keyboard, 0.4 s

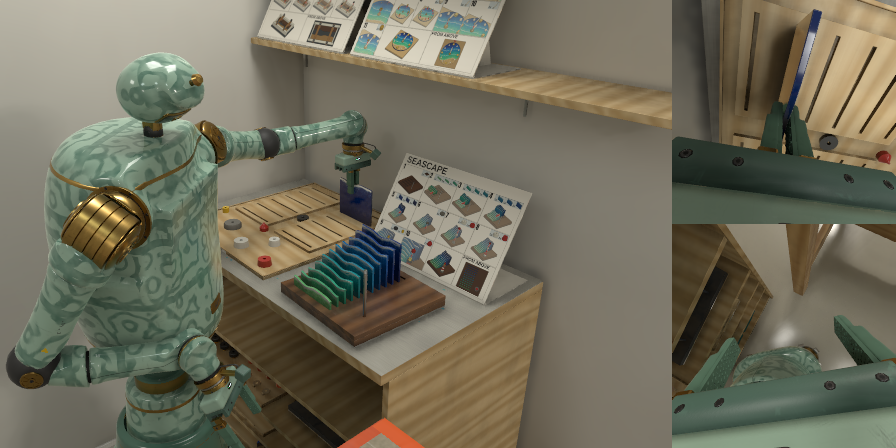R -183 933 1011, 49 87 -8, -16 -1 -99, 110. L 56 712 1826, 1 100 -1, -77 0 -64, 6. Base. Camera 1707, 0 41 91, 100 -1 0

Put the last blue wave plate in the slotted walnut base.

L> a6 r46 s30 x5
